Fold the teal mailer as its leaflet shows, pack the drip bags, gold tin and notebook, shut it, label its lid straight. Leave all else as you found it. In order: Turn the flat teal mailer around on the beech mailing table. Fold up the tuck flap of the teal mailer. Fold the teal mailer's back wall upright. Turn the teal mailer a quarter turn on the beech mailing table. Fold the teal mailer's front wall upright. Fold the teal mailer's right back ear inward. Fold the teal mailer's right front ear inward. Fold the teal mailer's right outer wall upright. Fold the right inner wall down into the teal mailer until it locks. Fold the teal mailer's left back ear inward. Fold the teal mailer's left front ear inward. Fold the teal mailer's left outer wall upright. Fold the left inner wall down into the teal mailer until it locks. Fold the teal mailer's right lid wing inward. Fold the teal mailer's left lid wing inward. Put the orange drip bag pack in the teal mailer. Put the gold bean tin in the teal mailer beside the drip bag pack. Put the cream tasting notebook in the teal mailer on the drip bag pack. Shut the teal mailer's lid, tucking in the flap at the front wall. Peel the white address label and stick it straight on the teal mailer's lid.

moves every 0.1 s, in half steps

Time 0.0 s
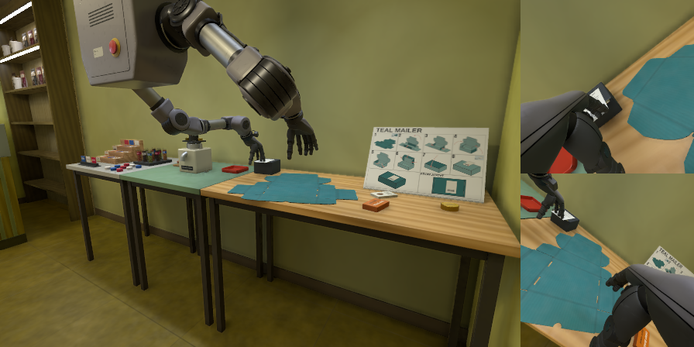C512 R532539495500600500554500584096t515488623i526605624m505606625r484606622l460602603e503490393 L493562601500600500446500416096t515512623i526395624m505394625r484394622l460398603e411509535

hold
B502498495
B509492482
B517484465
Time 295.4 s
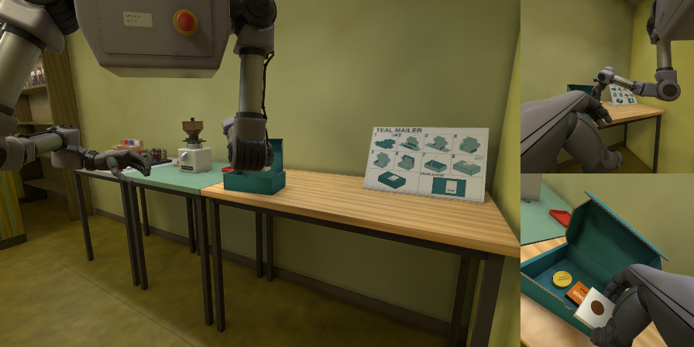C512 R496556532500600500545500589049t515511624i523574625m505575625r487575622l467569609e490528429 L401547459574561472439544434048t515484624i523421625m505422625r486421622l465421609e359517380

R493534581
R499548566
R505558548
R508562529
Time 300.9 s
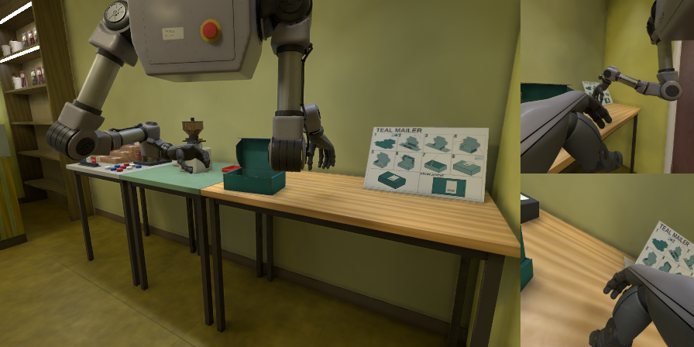C512 R554554516488599502571507571063t515508625i524586625m505586625r486586622l464586610e518527423 L441547493557561444418544464048t515484624i523421625m505422625r486421622l465421609e370517437

R492492517507480530500t500499500i500501500m500502500r500502500l500501500
R490492518507478530500i500501500m500501500l500501500
R490492516507478530500t500498500m500501500l500501500
R490494516507478532500i500501500m500501500
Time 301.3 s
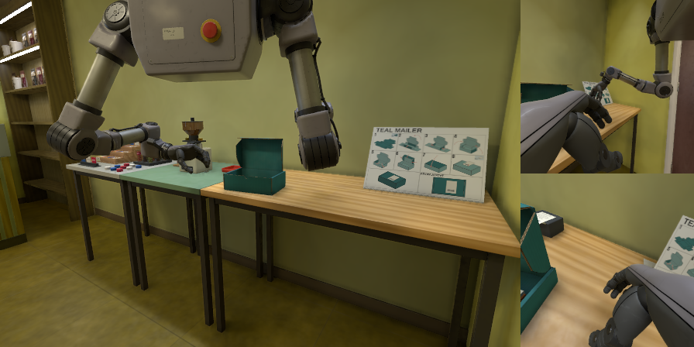C512 R551552520467594503557517581065t515507625i524587626m505587625r486588622l463588609e538525420 L441547493557561444418544464048t515484624i523421625m505422625r486421622l465421609e370517437

R490494516507478532500t500498500i500502500r500501500l500501500
R491494519507480532500m500501500
R489494520509478533500t500498500i500502500m500502500r500502500l500501500
R491494519509480533500t500499500
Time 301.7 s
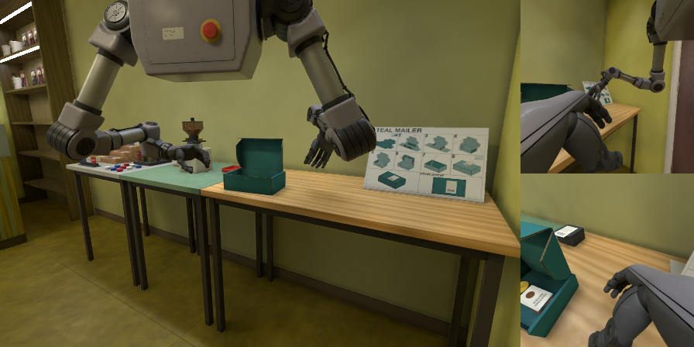C512 R548551523446584500538524589069t515505625i524589626m505589625r485589622l463588609e558518419 L441547493557561444418544464048t515484624i523421625m505422625r486421622l465421609e370517437

R491496519507480530500t500498500i500501500r500502500l500502499
R490496518507480532500t500499500m500501500
R489496520509480533500t500498500i500501500m500501500l500502499
R491496519509480531500t500499500i500501500r500501500l500501500
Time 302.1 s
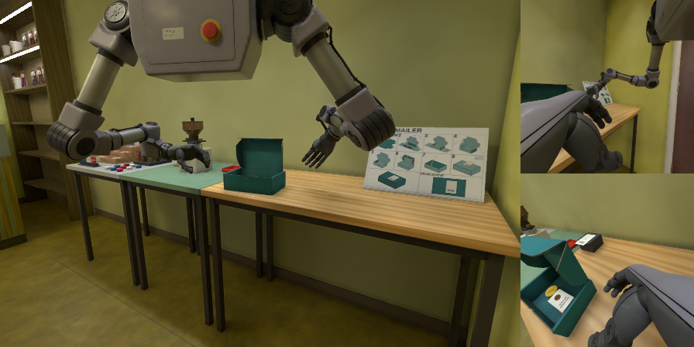C512 R545549527428569495518526595071t515503625i524590626m505590625r485590622l463590608e569512423 L441547493557561444418544464048t515484624i523421625m505422625r486421622l465421609e370517437

R491496520507478530500t500499500i500502500m500502500r500501500l500501500
R489496520507478530500t500499500r500501500
R489496522507480530500t500498500i500502500m500502500r500502500l500501500
R487498520507480530500
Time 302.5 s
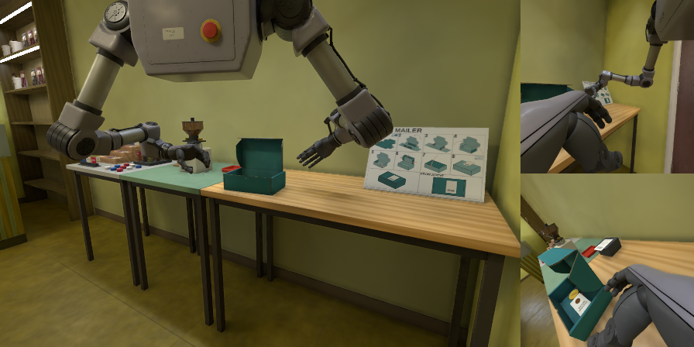C512 R542548530416552486497523597075t515502625i525592626m505592625r485592622l463591608e570512432 L441547493557561444418544464048t515484624i523421625m505422625r486421622l465421609e370517437

R487498520507480530500m500501500l500501499
R487496521507478530500i500501500r500501500
R487496520507478530500t500499500i500501500m500501500r500501500l499502499
R487496520507478530500i500501500m500501500
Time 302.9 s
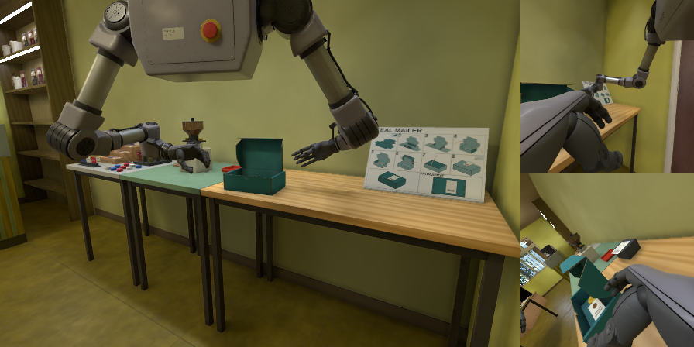C512 R539546534410534474478515596077t515501625i525593626m505593625r485593622l463589609e567514446 L441547493557561444418544464048t515484624i523421625m505422625r486421622l465421609e370517437

R485498519505480530500t500498500i500501500m500502500r500501500l499505498
R485498519506480528500i500501500r500501500
R488498518506482526500i500501500r500501500
R490496514506486520500r500501500
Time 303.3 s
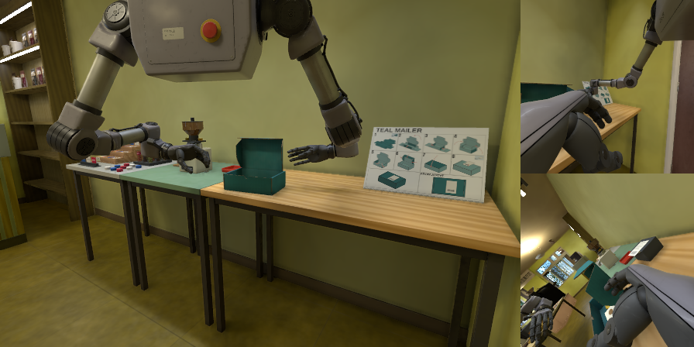C512 R536545538409516462462504592080t515499625i525594626m505594625r485594622l463591608e562514462 L441547493557561444418544464048t515484624i523421625m505422625r486421622l465421609e370517437

R494498509503490513500
R497500503
R498500501500498502500
hold
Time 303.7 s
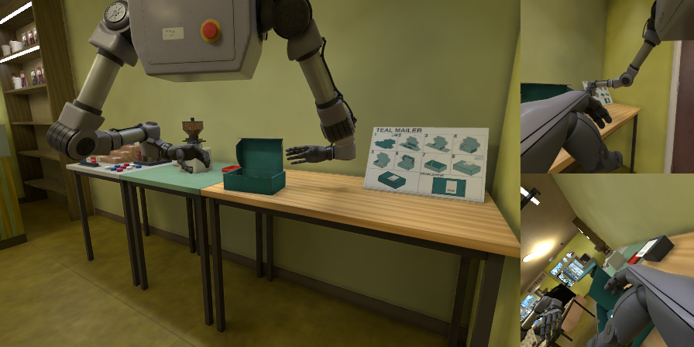C512 R535544539410510458458500591081t515499625i525594626m505595625r485595622l463591608e560512467 L441547493557561444418544464048t515484624i523421625m505422625r486421622l465421609e370517437

hold
R502500509i500501500
R502500519500504500500t500501500i500499500m500499500l500502499
R498500533500506500500t500503500
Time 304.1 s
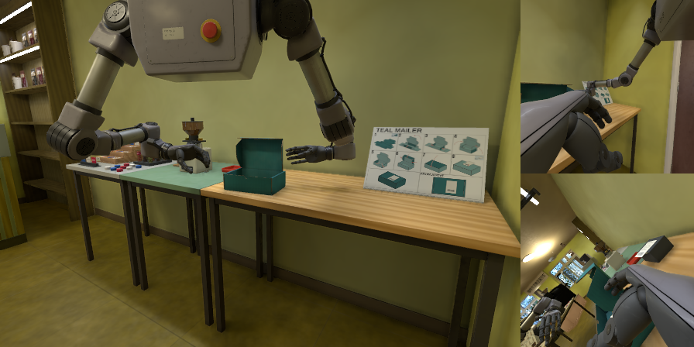C512 R535544540409510459459500591081t515499625i525594626m505595625r485595622l463591608e560512469 L441547493557561444418544464048t515484624i523421625m505422625r486421622l465421609e370517437

R491500539500506498500t500501500i500499500
R478500542500504498500
R465500537500504500500t501500500i500499500m500499500r500499500l499502499
R456500531t500503500r500498500
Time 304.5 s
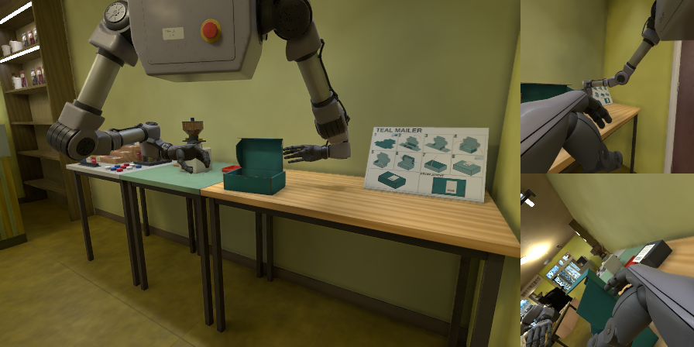C512 R531544549408511462462500592078t515500625i525593626m505594625r485595622l463589609e556510476 L441547493557561444418544464048t515484624i523421625m505422625r486421622l465421609e370517437

R453502526500502500500t500501500m500499500r500499500l500501500
R456500520500506500500i500501500r500497500
R466500514500512500500t500509500i500495500m500497500r500495500l500499500
R479502503500518500500t500501500i500499500m500499500r500499500
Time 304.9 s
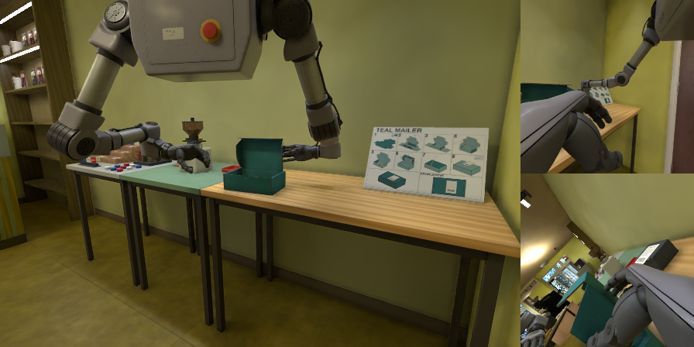C512 R522544553407511466466500594075t515503625i525592626m505592625r485591622l463589609e551513475 L441547493557561444418544464048t515484624i523421625m505422625r486421622l465421609e370517437

R487500501500522500500t500503500i500496500m500496500r500497500l501497500
R492500498500524500500t500502500i500496500m500495500r500496500l500498500
R492500498500524500500l501497500
R493500496500524500500t500503500i500496500m500495500r500495500l501497500
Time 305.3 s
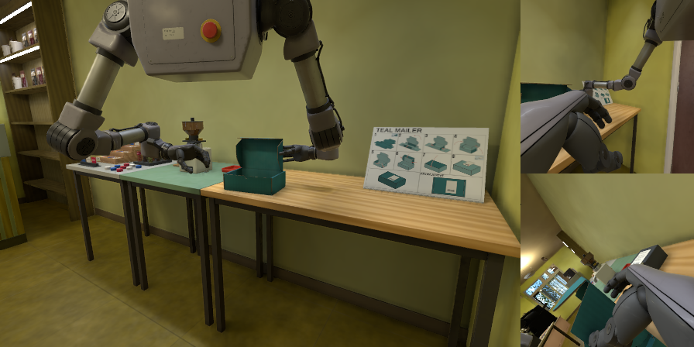C512 R520545554402511482482500598065t515507625i524587626m505587625r486587622l464586609e550519464 L441547493557561444418544464048t515484624i523421625m505422625r486421622l465421609e370517437

R492500498500524500500t500503500i500496500m500495500r500495500l501496500
R492500498500524500500t500503500i500496500m500495500r500495500l501497500
R492500500500524500500t500503500i500496500m500495500r500495500l501496500
R494500501500524502500t500504500i500495500m500495500r500495500l501496500
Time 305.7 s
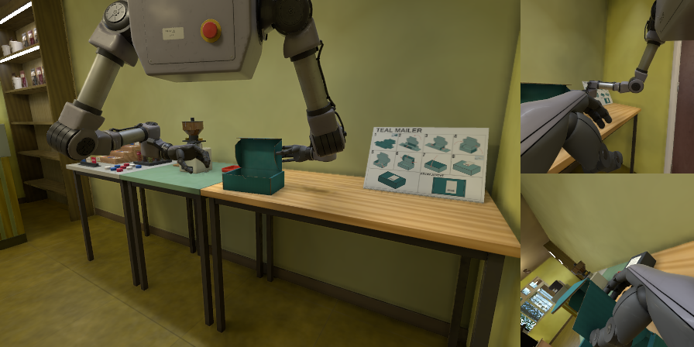C512 R518544554401511499499500600057t515510625i524582626m505582625r486581622l465581609e548522453 L441547493557561444418544464048t515484624i523421625m505422625r486421622l465421609e370517437

R494500501500524502500t500499500i500495500m500495500r500495500l501496500
R494502501500524500500i500495500m500495500r500496500l501496500
R492502500500524500500i500495500m500495500r500495500l501496500
R491500502500526500500i499495500m500496500l501496500
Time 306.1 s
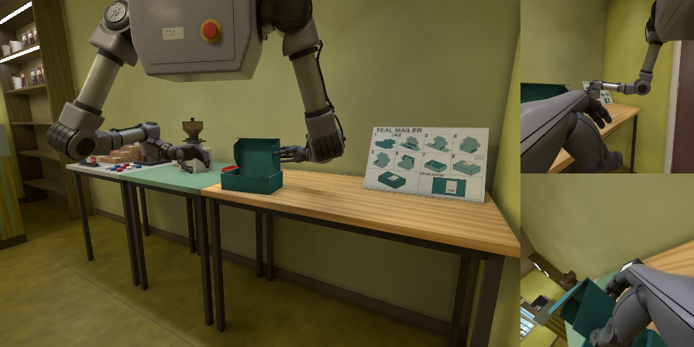C512 R517545555402511516516500599052t515509625i523577626m505576625r487576622l466576609e545524445 L441547493557561444418544464048t515484624i523421625m505422625r486421622l465421609e370517437

R493500503500528500500t501510499i500496499m500499499r500495500l501496500
R493500503500528500500t501512499i500496499m500499499l501497500
R493500503500528500500t501513499i500496499m500498500r500496500l501497500
R493500503502530500500t500511499i500495500m500496500r500496500l501496500
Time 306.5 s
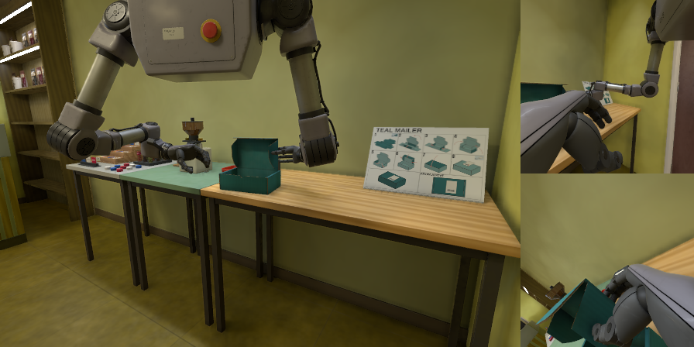C512 R516545556407511535536500593039t516518624i523572625m505573624r487571622l467572609e537527437 L441547493557561444418544464048t515484624i523421625m505422625r486421622l465421609e370517437

R493500503502530500500t500510499i499494500m500495500r500495500l501495500
R495500503500532500500t500510498i499493499m500494499r500498499l501495500
R495500503500532502500t501510498i499492498m500494499r500497499l501495500
R493502503500532500500t501510498i499492498m500494499l501496500
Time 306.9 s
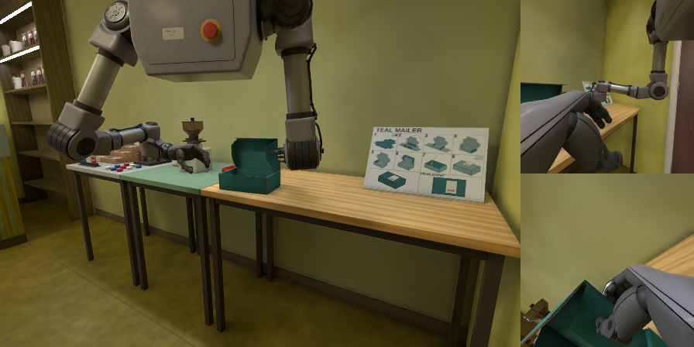C512 R515545558417511555556500583023t515528623i522566624m505567624r487568621l468566609e525528431 L441547493557561444418544464048t515484624i523421625m505422625r486421622l465421609e370517437

R495500503500530500500r500499500l501496500
R495500503500524500500t500507499i499493499m500496500r500499500
R498500501500516500500t500508498i499493499m500496500l501497500
R498500501500508500500t501509498i499493499m500495500r500499500l501497500
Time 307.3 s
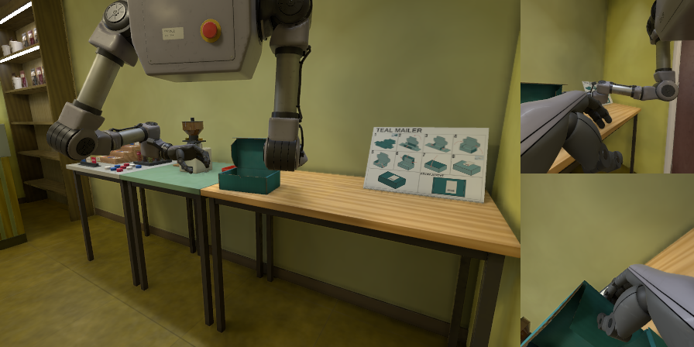C512 R515544559428511569569500572013t515533622i522561624m505562624r488566621l469562609e513528430 L441547493557561444418544464048t515484624i523421625m505422625r486421622l465421609e370517437

Rt501510497i499492498m500494499r500499500l501497500
Rt501511497i499491498m500494499r500499500l501497500
Rt501512496i499491497m500494498r500499500l501497500
Rt501512496i499491497m500494498r500498500l501497500
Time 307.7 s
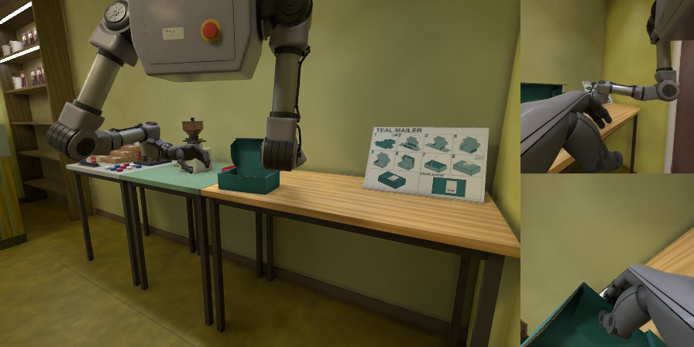C512 R515544559429511570570500571005t515538621i521557624m505558624r488565621l470558609e511528430 L441547493557561444418544464048t515484624i523421625m505422625r486421622l465421609e370517437

Rt501513496i499490497m500494498l501497500
Rt501511497i499492498
Rt501506498i500495499m500496499l500498500
Rt500503500i500497500m500497500l500498500
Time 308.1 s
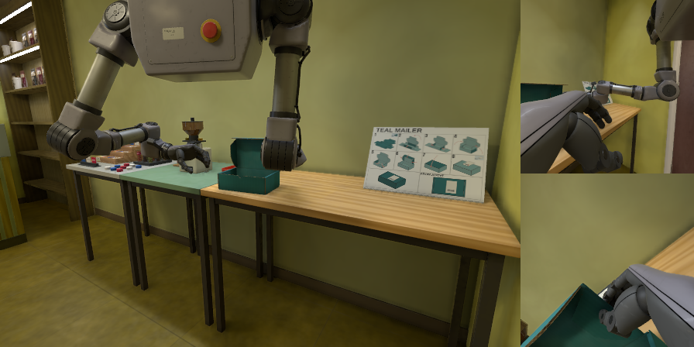C512 R515544559429511570570500571001t515539622i521555624m505556624r488563621l470555609e511528430 L441547493557561444418544464048t515484624i523421625m505422625r486421622l465421609e370517437

Rt500499500i500499500m500498500
Rt500498501i500500501m500499500
Rt500499500
R502502499500496500500t500501500i500499500m500499500
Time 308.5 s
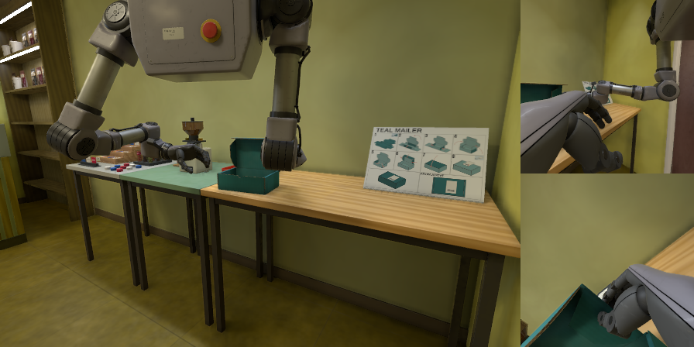C512 R515544559429511570570500571006t515535623i521556625m505557625r488563621l471553609e512528430 L441547493557561444418544464048t515484624i523421625m505422625r486421622l465421609e370517437

R502502499500488500500i500499499m500500499l500501500
R504502499500478500500i500500499m500500499r500501500l500502500
R505500497500472500500i500499499m500499499l500501500
R507500496500466500500i500499499m500499499l500501500
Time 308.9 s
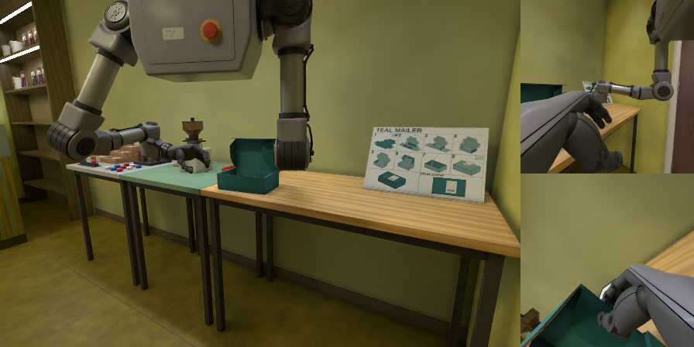C512 R515545558420511559560500580008t515535623i521558625m505558625r488564621l470555609e522528431 L441547493557561444418544464048t515484624i523421625m505422625r486421622l465421609e370517437

R507500496500462500500t500500499i500500499m500500499r500502500l500502500
R507500497500462500500t499496499i500504499m500505499r500505500l499506500
R507500497500462500500t500498500m500504500r500502500l499504500
R507500497500462500500t499494500i501507500m500507500r500505500l499506500
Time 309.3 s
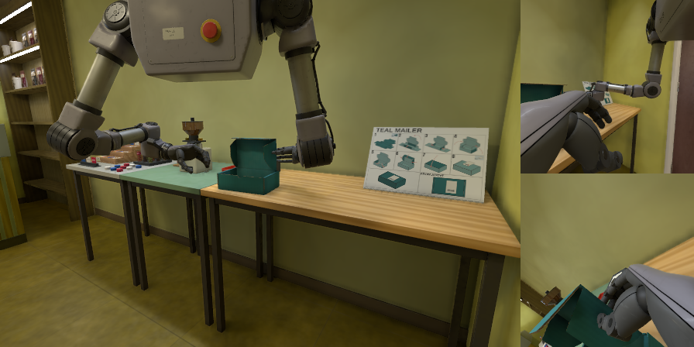C512 R516545556407510536536500593014t515532623i522561624m505562624r487568621l469559609e537527437 L441547493557561444418544464048t515484624i523421625m505422625r486421622l465421609e370517437

R509498498500462500500t500493501m500504501l499507500
R509498498500462500500t500489501i501507501m500506501r499507501l498508500
R511500498499462498500t500495501i500503501m500503501r500504501l498507500
R511500498499460498500t500494501i500505501m500505500r499506500l498508500
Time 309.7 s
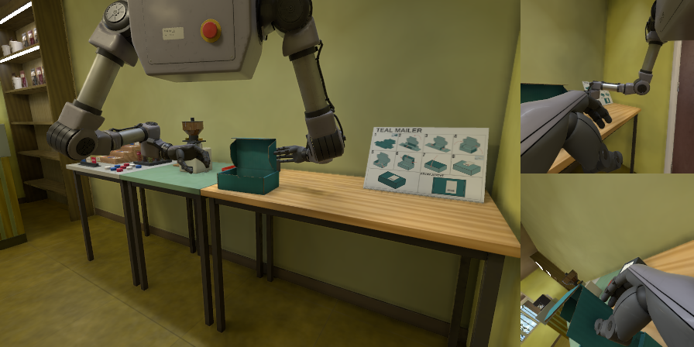C512 R517545555401511509509500600030t515523624i522568625m505568625r487573622l468567609e547524448 L441547493557561444418544464048t515484624i523421625m505422625r486421622l465421609e370517437

R510500500500462500500t500498500i500502500m500503500r500503500l499504500
R512500501500464500500t500495500i501505500m500505500r499506500l499506500
R515500497500466500500t500499500i500501500m500501500r500501500l500501500
R524498493500472500500t500496500i500504500m500504500r500504500l499504500
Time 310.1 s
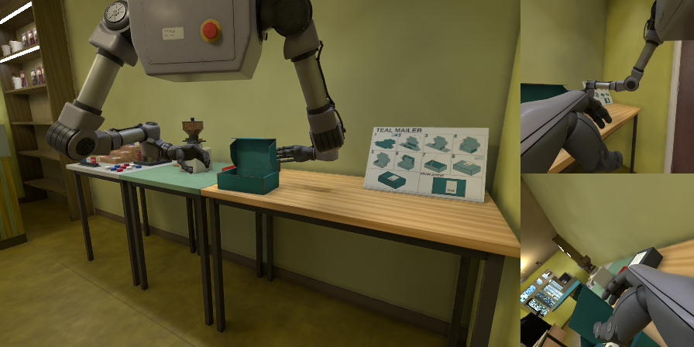C512 R520545553402510483483500598038t515519624i523572625m505572625r486578622l466573609e550519463 L441547493557561444418544464048t515484624i523421625m505422625r486421622l465421609e370517437

R534498487500478500500t500498500i500502500m500502500r500502500l500502500
R543500482500486498500t500495500i501505500m500506500r500505500l499505500
R551500477t500498500i500502500m500502500r500502500l500501500
R549500477500498500500t500496500i500504500m500504500r500504500l499504500
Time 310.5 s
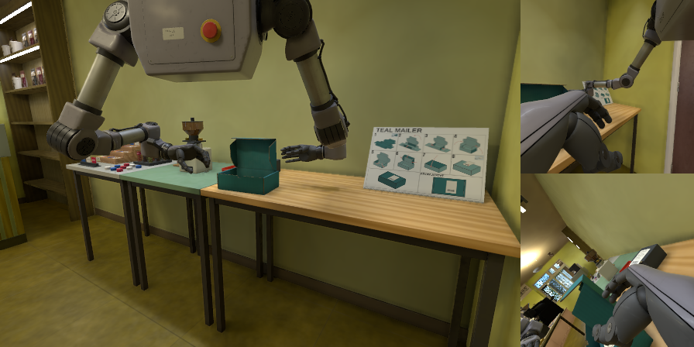C512 R529544550405511472472500596046t515516624i523576625m505577625r486582622l466577609e556515468 L441547493557561444418544464048t515484624i523421625m505422625r486421622l465421609e370517437

R546500478498498500500t500493500i501506500m500506500r499506500l499506500
R537500484500498500500t500490500i501510500m500509500r499509500l498508500
R526500488500498500500t500489500i501511500m500511500r499511500l498509500
Rt500490500i501510500m500510500r499510500l498508499
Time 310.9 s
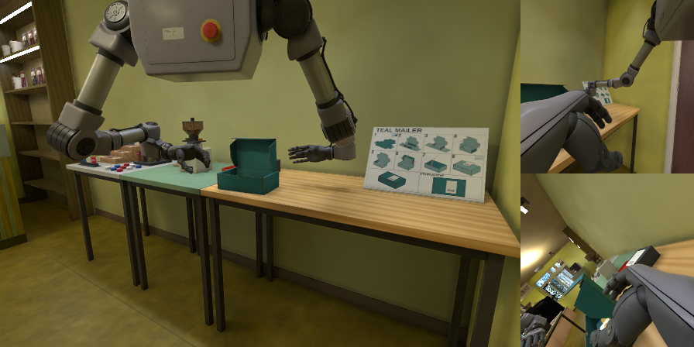C512 R537544546405511471471500596063t515507624i524585626m505585625r485591622l464585610e561512467 L441547493557561444418544464048t515484624i523421625m505422625r486421622l465421609e370517437

R502500499t500494500r499506500
Rr500501500l499503499
hold
R500500500r500497500
R507496497497502495500r500497500
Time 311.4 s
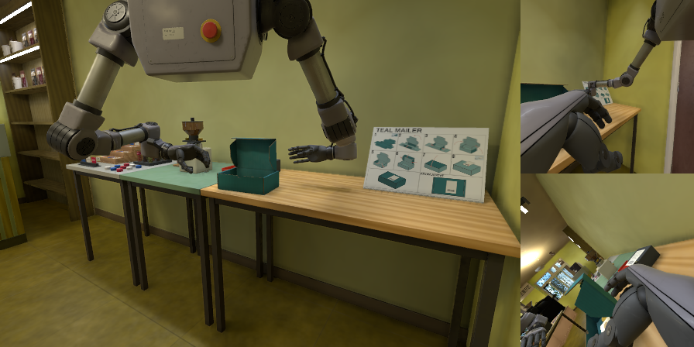C512 R537544546405511471471500596076t514501624i525591626m505592625r485595622l463591608e561512467 L441547493557561444418544464048t515484624i523421625m505422625r486421622l465421609e370517437

R516492494494506490500r500497500
R528488486490510483500
R535484482486514480500t501501500
R542478479483516475500
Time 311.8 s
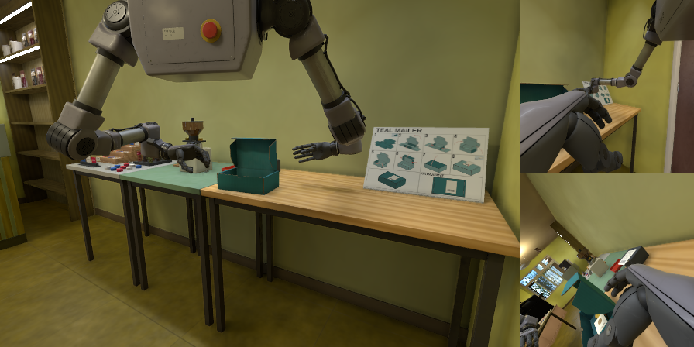C512 R542542543405519476478510597076t515501624i525591626m505592625r485592622l463591608e566512458 L441547493557561444418544464048t515484624i523421625m505422625r486421622l465421609e370517437

R546476478482518473500
R546476478482518473500
R544476478482518473500
R544476478482518473500
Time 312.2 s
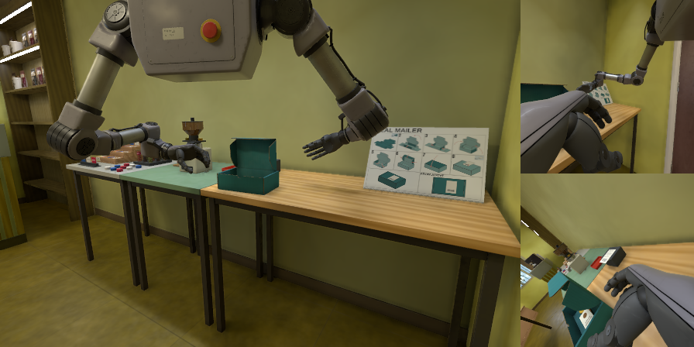C512 R552538539408536485494526596075t515502624i525591626m505592625r485592622l463591608e576507444 L441547493557561444418544464048t515484624i523421625m505422625r486421622l465421609e370517437

R544476480482518473500t500501500m500499500r500499500l500499500
R544476480482518473500
R544476480482516473500i500499500
R544476478482516473500
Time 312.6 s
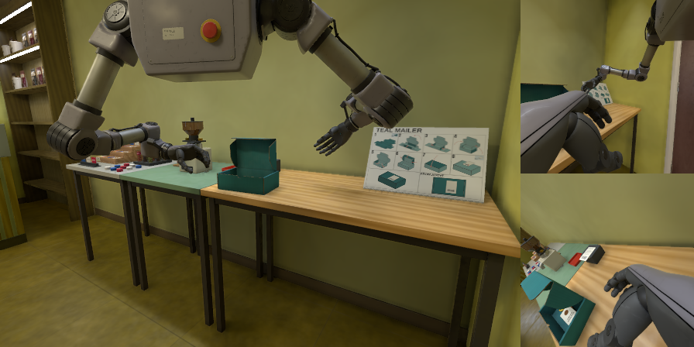C512 R561533535415552490513538592074t515502624i525591626m505591625r485592622l463590608e586498435 L441547493557561444418544464048t515484624i523421625m505422625r486421622l465421609e370517437

R542476479482518473500l500499501
R542476479482518473500
R544476480482518473500r500499500
R543476482482518473500l500501500
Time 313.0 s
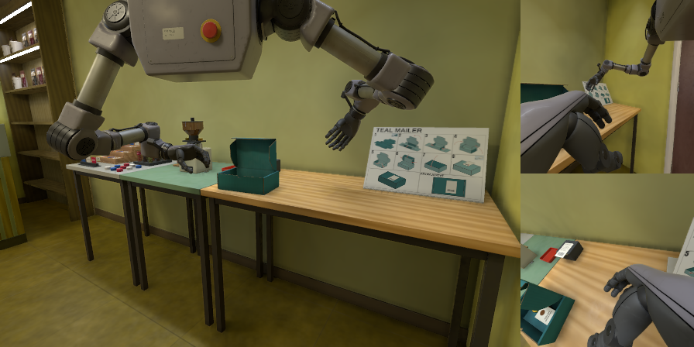C512 R571529531426567493533545583073t515503624i524591626m505591625r485591622l463589609e594486430 L441547493557561444418544464048t515484624i523421625m505422625r486421622l465421609e370517437

R543476482482518473500l500501500
R541476481482516473500
R542476479480516473500t500501500i500499500m500499500
R542478479480516473500
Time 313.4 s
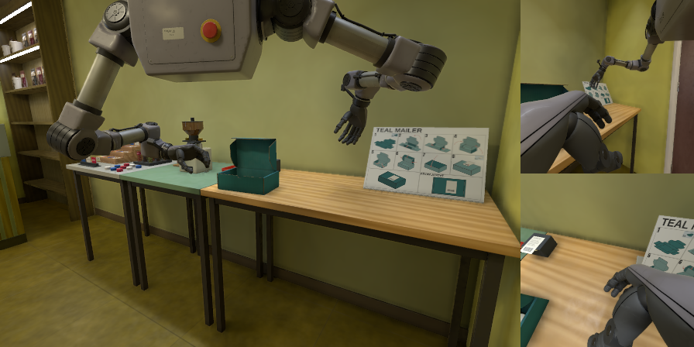C512 R581524526440580491552547571073t515503624i524590626m505591625r485591622l463590609e599476429 L441547493557561444418544464048t515484624i523421625m505422625r486421622l465421609e370517437

R541480481482518473500
R543480482482518471500
R541478481482516473500r500499500l500499500
R537480482481516475500
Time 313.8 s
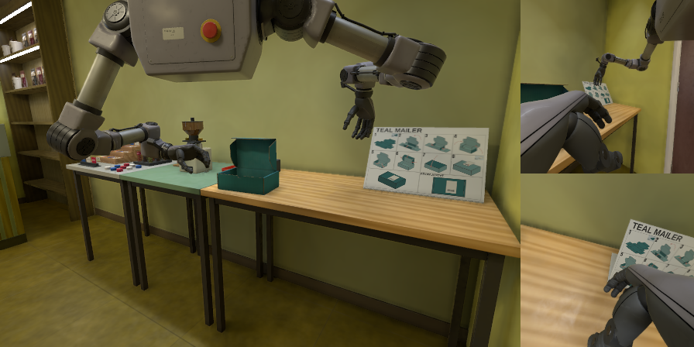C512 R590520522456589487570543557072t515503624i524590626m505590625r485591622l463590609e599476431 L441547493557561444418544464048t515484624i523421625m505422625r486421622l465421609e370517437

R537480484483514475500
R528486488488510481500
R518492492491508487500l500499501
R510496494
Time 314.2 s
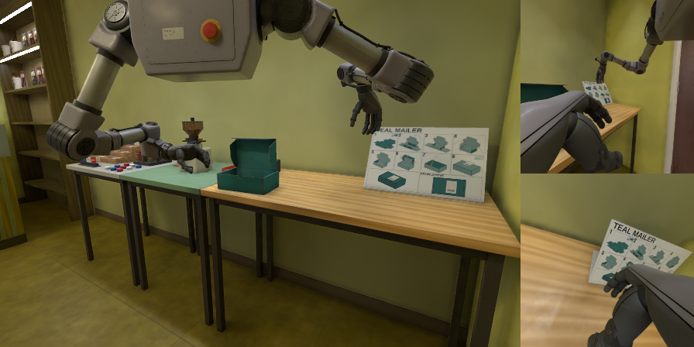C512 R597517520467593482580537546072t515503624i524590626m505590625r485590622l463589609e595485436 L441547493557561444418544464048t515484624i523421625m505422625r486421622l465421609e370517437

hold
Rl500501500
hold
hold
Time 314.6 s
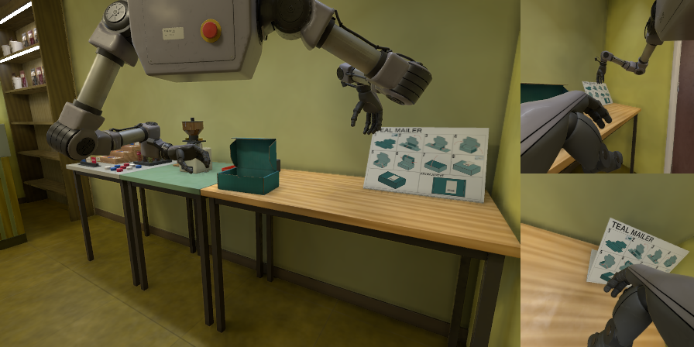C512 R597517519467593482581537546072t515503624i524590626m505590625r485590622l463590609e595485436 L441547493557561444418544464048t515484624i523421625m505422625r486421622l465421609e370517437

hold
B499503504
B496510513
B491520528
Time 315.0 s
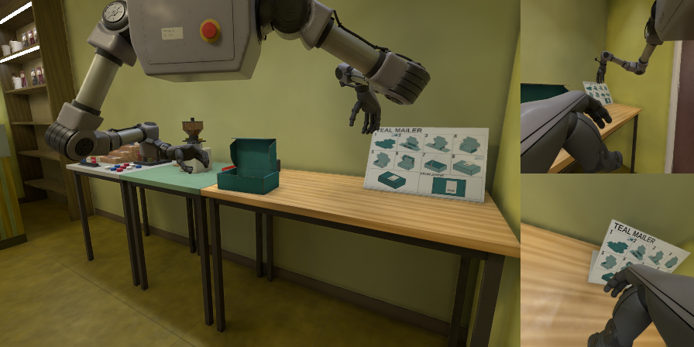C512 R595516521468593481580537547072t515503624i524590626m505590625r485590622l463590609e593485438 L439547492558561445418544463048t515484624i523421625m505422625r486421622l465421609e368517435

B485530542
B480539555
B477546565
B474551572
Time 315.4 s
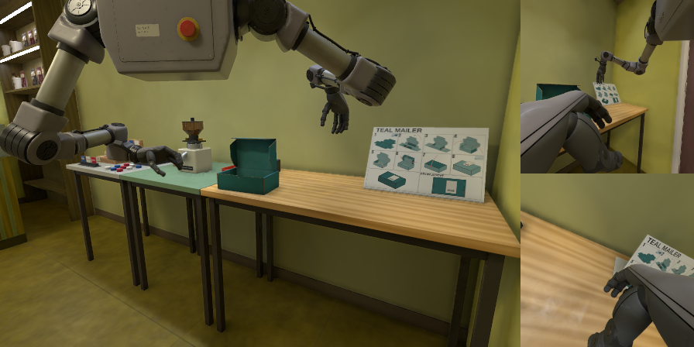C512 R564517534471593476572537559072t515503624i524590626m505590625r485590622l463590609e575485452 L414547482565561454425544451048t515484624i523421625m505422625r486421622l465421609e353517415

B474552574
R502500500500500498500 B473553576
R498502500 B474551573
B476546565
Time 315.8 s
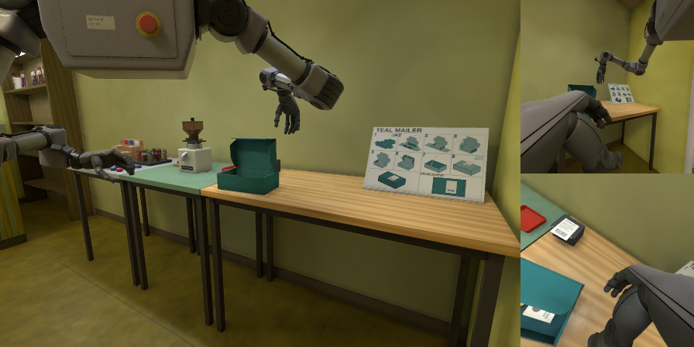C512 R517517545477593471558537573072t515503624i524590626m505590625r485590622l463590609e545487467 L382547462573561470437544436048t515484624i523421625m505422625r486421622l465421609e337517384

B479541559
B484532546
B490523532
B495513518
